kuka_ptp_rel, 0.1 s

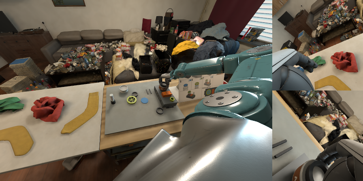R joints 46 98 -75 97 66 -24 39, 375 -595 102, -1 0 -100, 95 -32 -1, 62, tips 14 8 124, 22 84 125, 4 85 125. L joints 125 50 -73 100 89 -103 50, 450 249 526, 0 0 -100, -100 0 0, 96, tips 15 12 123, 21 -106 124, 4 -106 125. Torso joints 385. Head -42 45. Camera 105 -54 594, 53 -47 -70, -67 -75 0

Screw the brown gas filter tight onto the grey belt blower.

R: PTP_REL {A1 1.04, A2 -1.00, A3 -0.11, A4 1.62, A5 -6.40, A6 -6.41, A7 12.17}
R: GRIP(47.0)
R: SET_thumb({thumb_x -0.3, thumb_y -2.5, thumb_z 0.5})
R: SET_index({index_x 0.0, index_y 1.6, index_z 0.5})
R: SET_middle({middle_x 0.3, middle_y 1.1, middle_z 0.5})
L: PTP_REL {A1 -0.03, A2 -0.06, A3 -0.03, A4 -0.08, A5 -0.04, A6 0.03, A7 -0.03}
